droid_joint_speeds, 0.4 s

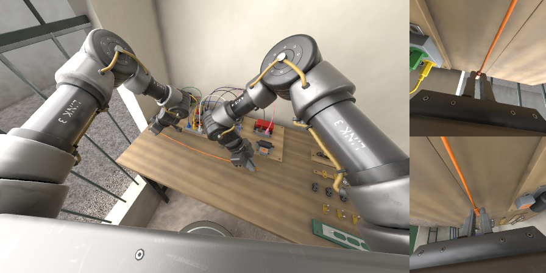R joints 104 -13 -138 99 -74 30 -63, 409 -174 41, -23 -63 -75, 94 -34 0, 11. L joints 103 3 -145 90 -74 -4 -114, 580 313 41, 21 63 -75, -95 31 -1, 11. Torso joints 736. Base. Camera 127 7 576, 62 5 -78, 8 -100 0

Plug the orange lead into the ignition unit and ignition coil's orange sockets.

[0.31, 0.47, 0.19, 0.25, -0.01, 0.18, 0.23, 1.00, 0.20, -0.13, 0.11, -0.43, -0.22, 0.89, 0.19, 1.00, 0.005, 0.000, 0.000, 0.000]
